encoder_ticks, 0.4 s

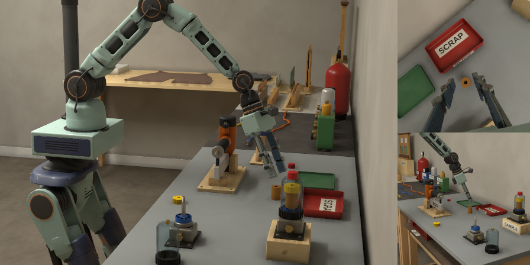R joints 6 39 4 95 -20 22 -143, 672 -56 99, 41 -11 -91, -38 -92 -6, 46. Torso joints 400. Camera 877 -1858 636, -23 94 -23, 97 24 1
2113,2493,2093,3130,1824,2303,417,46,400

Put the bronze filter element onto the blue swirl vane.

2116,2504,2105,3133,1785,2288,363,46,400
